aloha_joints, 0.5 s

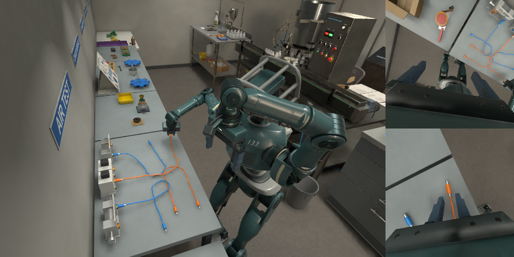R joints 100 122 -115 129 -125 97 129, 155 -553 52, -21 -39 -90, -87 48 -1, 28. L joints 160 17 -130 71 -28 107 -142, 393 140 501, 0 0 -100, 0 -100 0, 110. Torso joints 403. Base. Camera 777 482 952, -50 -64 -58, -81 59 5
[2.791, 0.304, -2.266, 1.237, -0.483, 1.864, -2.472, 1.00, 1.742, 2.133, -2.011, 2.252, -2.188, 1.684, 2.250, 0.25, 0.403, 0.000, 0.000, 0.000]

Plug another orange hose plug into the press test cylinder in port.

[2.791, 0.304, -2.266, 1.237, -0.483, 1.864, -2.472, 1.00, 1.721, 2.154, -2.045, 2.200, -2.219, 1.597, 2.205, 0.25, 0.403, 0.000, 0.000, 0.000]
